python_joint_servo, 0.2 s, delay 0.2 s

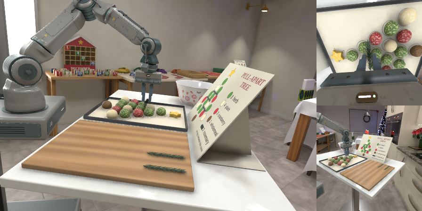R joints -36 40 -59 101 38 61 70, 560 -50 74, 0 -1 -100, -96 28 -1, 18. Torso joints 508. Base. Camera 411 -912 303, 22 93 -28, 97 -20 10
arm.servo_j([-0.626, 0.691, -1.026, 1.771, 0.660, 1.065, 1.216])
arm.gripper.move(0.018)
torso.move(0.508)
base.move(0.000, 0.000, 0.000)

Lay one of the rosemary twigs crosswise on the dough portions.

arm.servo_j([-0.642, 0.706, -1.008, 1.790, 0.680, 1.038, 1.235])
arm.gripper.move(0.017)
